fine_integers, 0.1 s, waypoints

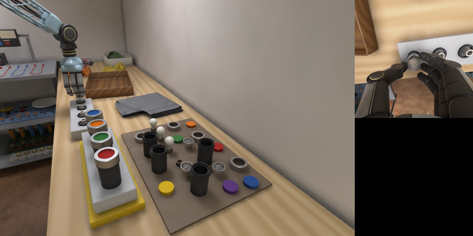R 808 71 915, 1 1 -100, -93 -38 -1, 30, tips 0 -27 176, 30 21 177, 0 27 178, -30 21 177. Camera -123 -554 1279, 88 9 -46, 11 -99 2
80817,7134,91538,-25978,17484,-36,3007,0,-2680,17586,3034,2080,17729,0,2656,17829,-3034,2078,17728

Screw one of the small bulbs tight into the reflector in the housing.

80523,6916,91326,-20058,24136,-58,1470,0,-1945,17399,3034,1973,17730,0,2268,17734,-3034,1970,17729
